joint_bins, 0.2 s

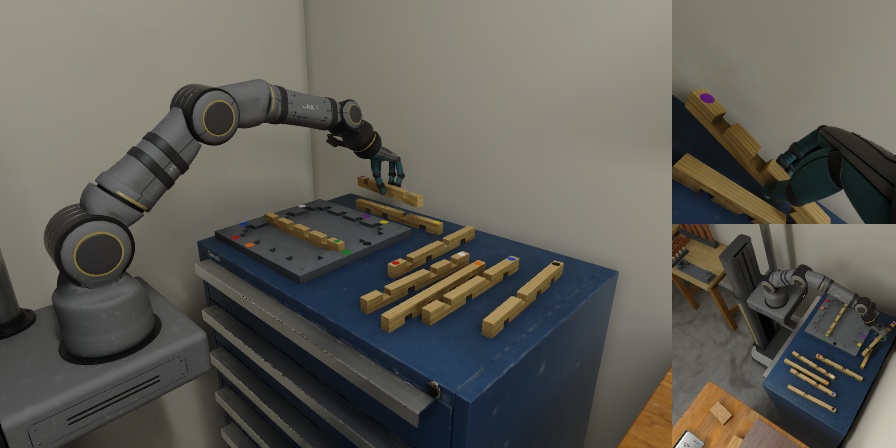R joints 3 44 5 60 -20 35 24, 700 -12 68, 9 -2 -100, 97 -21 10, 11, tips 13 26 106, 18 50 107, 3 49 106. Torso joints 575. Base. Camera -91 -718 390, 62 70 -36, 74 -67 -3

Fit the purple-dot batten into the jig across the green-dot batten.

88 104 87 167 106 141 206 0 128 128 128 128 128 128 128 128 128 128 128 128 128
